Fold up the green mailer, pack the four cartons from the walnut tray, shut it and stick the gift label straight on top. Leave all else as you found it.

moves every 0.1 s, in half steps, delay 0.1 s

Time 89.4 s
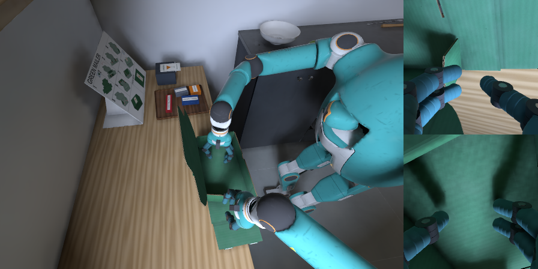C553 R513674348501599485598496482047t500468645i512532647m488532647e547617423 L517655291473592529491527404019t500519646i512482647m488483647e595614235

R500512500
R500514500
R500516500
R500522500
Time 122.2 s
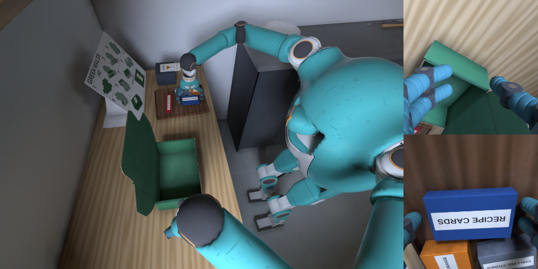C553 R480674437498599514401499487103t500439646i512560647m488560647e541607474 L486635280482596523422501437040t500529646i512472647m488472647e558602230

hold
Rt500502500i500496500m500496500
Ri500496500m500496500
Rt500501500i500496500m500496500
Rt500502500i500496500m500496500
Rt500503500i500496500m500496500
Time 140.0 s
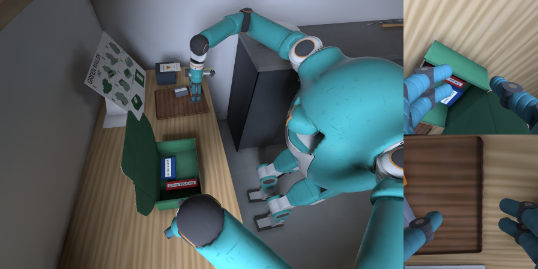C553 R486652435486599496522499403061t500460646i512538647m488538647e554589482 L486635280482596523422501437040t500529646i512472647m488472647e558602230

R507498652
R502498573
R499500515
hold
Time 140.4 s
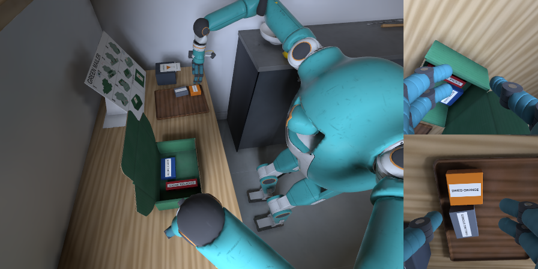C553 R487652455486599496524500403061t500460646i512538647m488538647e564581485 L486635279483596523422501437040t500529646i512472647m488472647e558602230

R500500500
R502520501
R501552503
R500568500
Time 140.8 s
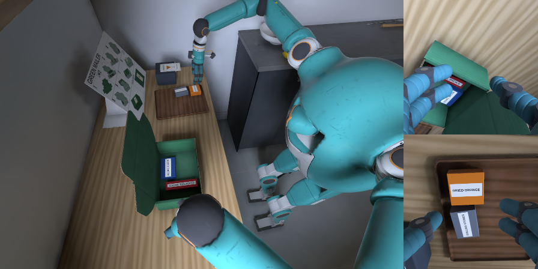C553 R487655455486599497524500403061t500460646i512538647m488538647e563583485 L486635280482596523422501437040t500529646i512472647m488472647e558602230

R499562502500502500500
R500548500
R500534500
R500522500
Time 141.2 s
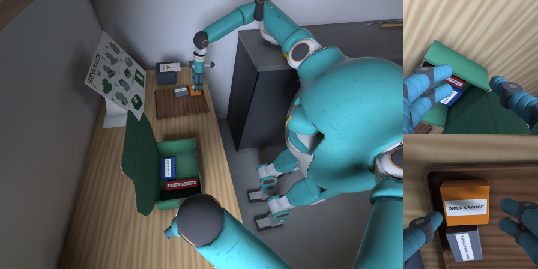C553 R487667455486599497523500403061t500460646i512538647m488538647e561588485 L486635280483596523422501437040t500529646i512472647m488472647e558602230

hold
hold
hold
R500502500
R500504500
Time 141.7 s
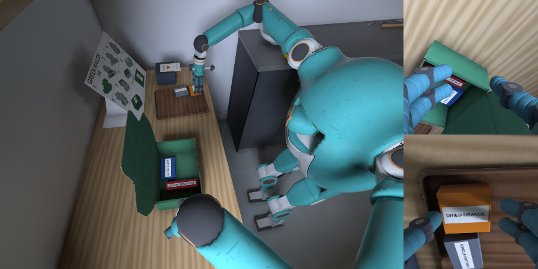C553 R487669455486599497523500403061t500460646i512538647m488538647e561588485 L486635280482596523422501437040t500529646i512472647m488472647e558602230

R501506498
R502504494
R502504488
R505502481
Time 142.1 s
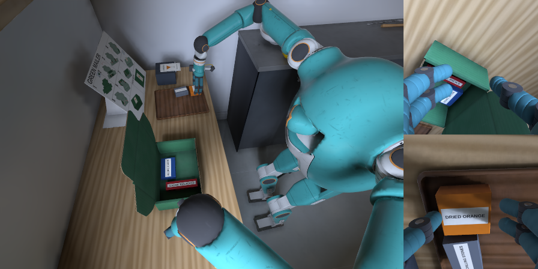C553 R488670454486599497523500403061t500460646i512538647m488538647e561589485 L486635280482596523422501437040t500529646i512472647m488472647e558602230

R506502472
R508502467
R505502474t500501500
R503502486
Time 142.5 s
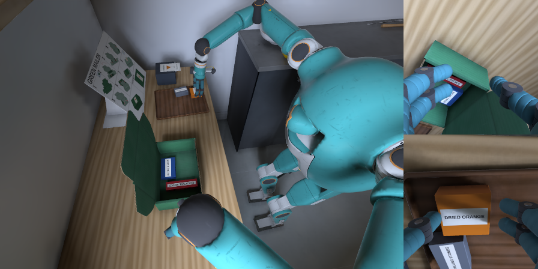C553 R489670449486599497523500403062t500459646i512538647m488538647e559590485 L486635280483596523422501437040t500529646i512472647m488472647e558602230

hold
hold
Rt500502500
R500498500t500494500i500507500m500507500
R500492500t500493500
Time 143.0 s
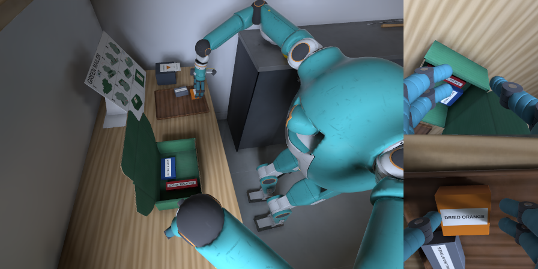C553 R489670448486599497523500403063t500459646i512539647m488539647e559590485 L486635280483596523422501437040t500529646i512472647m488472647e558602230

R499490504t500492500
R499494508t500497500i500503500m500503500
R498502510
R499508508t500501500
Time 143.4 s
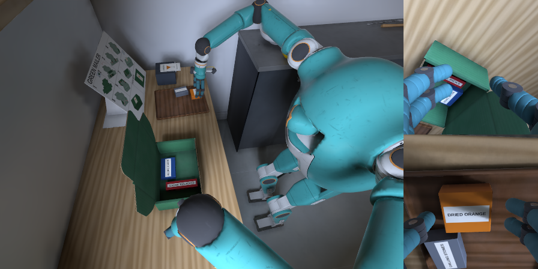C553 R489669449486599497523500403075t500452646i512545647m488545647e560589485 L486635280482596523422501437040t500529646i512472647m488472647e558602230

R498516506500502500500
R499528502
R500526500
R500512500
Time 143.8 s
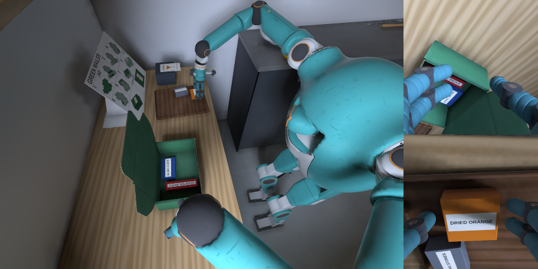C553 R489674450486599497522500402075t500453646i512545647m488545647e559591485 L486635280483596523422501437040t500529646i512472647m488472647e558602230

hold
hold
Rt500505500i500495500m500495500
hold
hold
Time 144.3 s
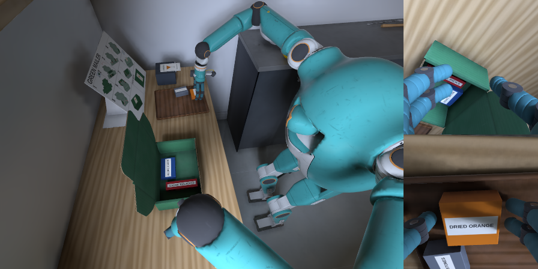C553 R489674450486599497522500402069t500456646i512542647m488542647e559592485 L486635280482596523422501437040t500529646i512472647m488472647e558602230

Rt500504500i500495500m500495500
Rt500504500i500495500m500495500
Rt500505500i500495500m500495500
Rt500505500i500495500m500495500
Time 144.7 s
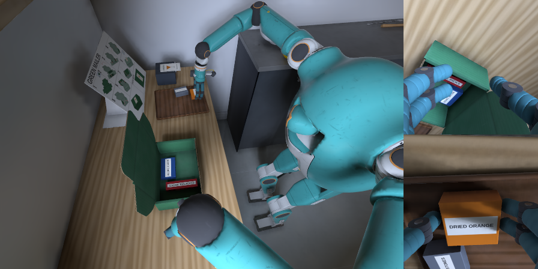C553 R489674450486599497522500402059t500461646i512537647m488537647e559592485 L486635280483596523422501437040t500529646i512472647m488472647e558602230

Rt500505500i500495500m500495500
Rt500501500i500495500m500495500
Rt500503499i500498499m500498499
Rt500507499i500496499m500496499
Rt500512498i500494499m500494499
